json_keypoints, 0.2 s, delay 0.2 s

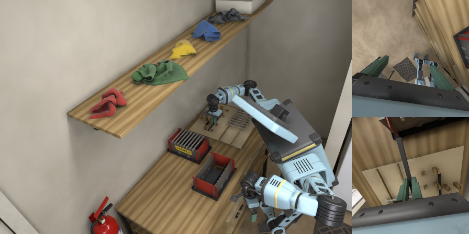R 357 -498 971, 0 0 -100, 75 -66 0, 9. L 365 318 1085, 0 0 -100, 0 -100 0, 110. Base. Camera 643 1025 2275, 0 -79 -62, -98 11 -14
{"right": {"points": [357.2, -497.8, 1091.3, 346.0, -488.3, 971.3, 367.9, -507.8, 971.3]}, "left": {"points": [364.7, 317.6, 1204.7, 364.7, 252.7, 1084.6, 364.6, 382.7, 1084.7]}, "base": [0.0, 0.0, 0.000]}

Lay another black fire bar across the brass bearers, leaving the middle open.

{"right": {"points": [388.7, -400.5, 1094.9, 380.9, -393.8, 974.9, 395.8, -407.1, 974.9]}, "left": {"points": [364.9, 317.6, 1204.5, 365.0, 252.6, 1084.5, 364.9, 382.6, 1084.5]}, "base": [0.1, 0.0, 0.000]}
